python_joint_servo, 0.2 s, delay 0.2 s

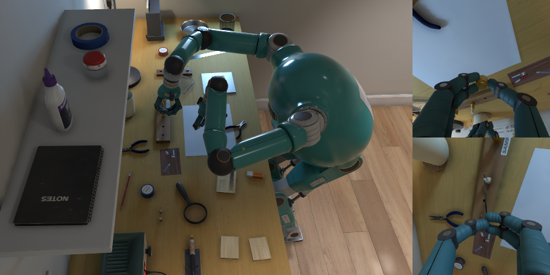R joints 123 42 -63 86 -98 97 57, 594 -14 107, 21 4 -98, -95 -22 -21, 0, tips 0 4 134, 12 15 135, -12 14 135. L joints 112 52 -55 125 -101 99 152, 460 35 83, 28 -13 -95, 53 85 4, 13, tips 0 19 144, 12 -11 146, -12 -11 147. Torso joints 278. Base. Camera 541 1232 1294, -6 -68 -73, -100 8 1
right.servo_j([2.143, 0.734, -1.104, 1.494, -1.708, 1.690, 0.989])
right.gripper.move(0.000)
right.move_thumb(0.000, 0.004, 0.134)
right.move_index(0.012, 0.015, 0.135)
right.move_middle(-0.012, 0.014, 0.135)
left.servo_j([1.949, 0.901, -0.960, 2.179, -1.762, 1.721, 2.659])
left.gripper.move(0.013)
left.move_thumb(0.000, 0.019, 0.144)
left.move_index(0.012, -0.011, 0.146)
left.move_middle(-0.012, -0.011, 0.147)
torso.move(0.278)
base.move(0.000, 0.000, 0.000)

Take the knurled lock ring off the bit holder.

right.servo_j([2.139, 0.734, -1.106, 1.496, -1.711, 1.688, 0.991])
right.move_thumb(0.000, 0.021, 0.120)
right.move_index(0.012, -0.001, 0.126)
right.move_middle(-0.012, -0.001, 0.126)
left.gripper.move(0.000)
left.move_thumb(0.000, 0.014, 0.142)
left.move_index(0.012, -0.006, 0.144)
left.move_middle(-0.012, -0.005, 0.145)
